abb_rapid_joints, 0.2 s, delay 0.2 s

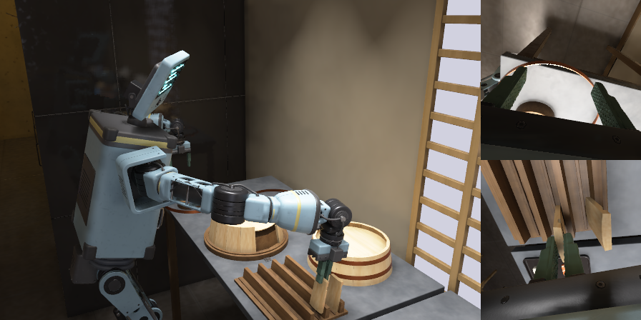R joints 112 72 -109 59 96 -90 -104, 413 -661 126, -18 0 -98, 98 1 -18, 10. L joints 103 88 -94 108 -91 84 -68, 372 500 131, 0 -2 -100, 100 2 0, 88. Torso joints 483. Base. Camera -301 -1572 884, 42 85 -32, 89 -45 -1
T_ROB_R: MoveAbsJ [111.8,71.8,-108.7,59.1,95.8,-90.2,-104.1], vmax, fine, tool0;
T_ROB_R: g_MoveTo 9.5;
T_ROB_L: MoveAbsJ [103.0,87.6,-93.6,108.1,-91.0,84.1,-68.4], vmax, fine, tool0;
T_ROB_L: g_MoveTo 88.2;
Set_torso [483.4];
Set_base [0.0,0.0,0.0];

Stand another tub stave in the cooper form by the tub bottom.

T_ROB_R: MoveAbsJ [124.6,72.5,-107.2,64.9,92.0,-103.1,-105.6], vmax, fine, tool0;
T_ROB_R: g_MoveTo 0.0;
